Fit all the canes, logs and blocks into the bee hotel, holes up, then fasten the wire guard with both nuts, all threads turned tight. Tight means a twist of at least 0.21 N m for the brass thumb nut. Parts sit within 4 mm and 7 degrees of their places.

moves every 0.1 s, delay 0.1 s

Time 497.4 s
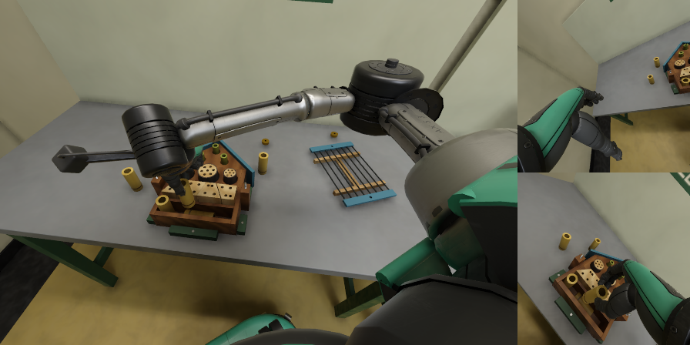C548 R462585321499600500475500597023t515528624i523566625m506567625r490543556l478541551e548537330 L384525275500600500531500405096t515512623i521394624m504394625r487393622l472396602e381525182 E472543

R497507500
R498504500
R499502500
R500501500
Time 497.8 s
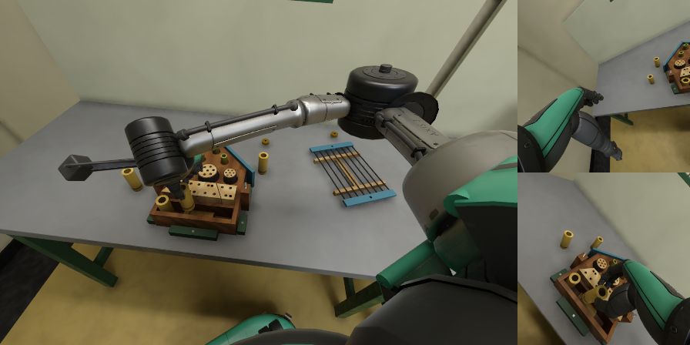C548 R461589321499600500475500597023t515528624i523566625m506567625r490543556l478541551e547539330 L384525275500600500531500405096t515512623i521394624m504394625r487393622l472396602e381525182 E472543

hold
hold
R500501500499500500500
R500503500
R500506501
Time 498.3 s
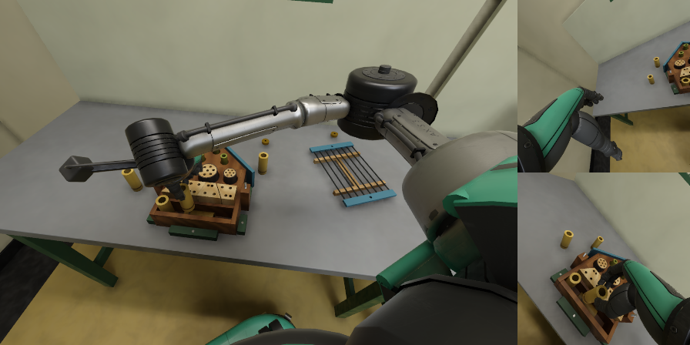C548 R461589321499600500475500597023t515528624i523566625m506567625r490543556l478541551e547539330 L384525275500600500531500405096t515512623i521394624m504394625r487393622l472396602e381525182 E472543

R500508500
R500508500
R500507500
hold
